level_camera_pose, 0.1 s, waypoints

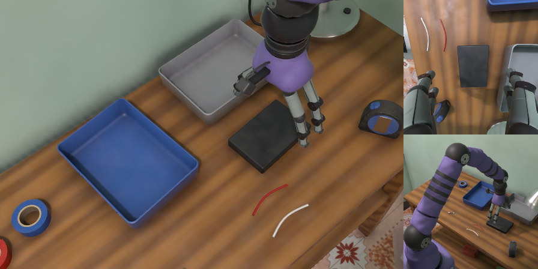R 90 619 457, 0 100 0, -68 0 73, 126, tips 18 -74 147, 18 74 147, -18 74 147, -18 -74 147. Camera 724, -5 83 55, 100 6 0
R523655364500600500432500573126t500500500i500500500m500500500r500500500

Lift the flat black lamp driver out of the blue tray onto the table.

done
